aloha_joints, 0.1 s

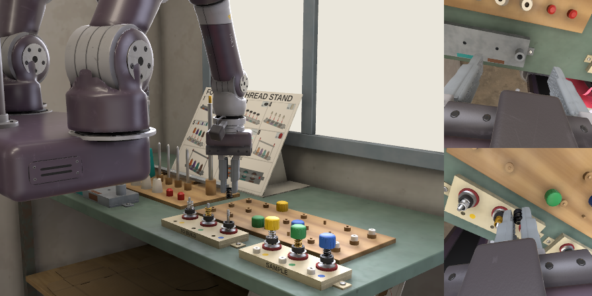R joints -22 32 31 91 1 25 -22, 423 -38 94, 0 1 -100, 68 -73 -1, 13. L joints 20 15 27 103 0 35 -20, 396 311 190, 0 0 -100, 0 -100 0, 94. Torso joints 747. Base. Camera -360 -944 385, 63 75 -17, 76 -65 -1
[0.349, 0.262, 0.479, 1.796, 0.002, 0.606, -0.351, 1.00, -0.386, 0.554, 0.543, 1.596, 0.026, 0.440, -0.389, 0.14, 0.747, 0.000, 0.000, 0.000]

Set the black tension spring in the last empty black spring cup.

[0.349, 0.261, 0.479, 1.798, 0.000, 0.604, -0.349, 1.00, -0.323, 0.419, 0.609, 1.763, 0.017, 0.351, -0.332, 0.09, 0.747, 0.000, 0.000, 0.000]
